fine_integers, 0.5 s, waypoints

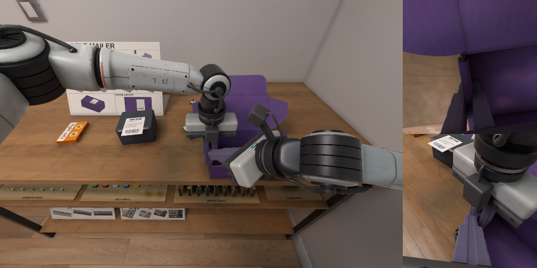R 423 1 89, 51 56 -65, 74 -67 1, 0. L 466 14 17, 1 -1 -100, 12 -99 1, 9. Base. Head 6 43. Camera 148 8 418, 73 7 -68, 10 -99 0
42322,91,8893,-23661,-10522,-10922,0,46638,1366,1693,31291,1924,140,917,0,0,0,1006,7490

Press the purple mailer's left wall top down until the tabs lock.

40926,-4939,11570,-23733,-11574,-9654,4000,46575,1463,1586,31375,1929,-2,0,4,-13,-4,1013,7487
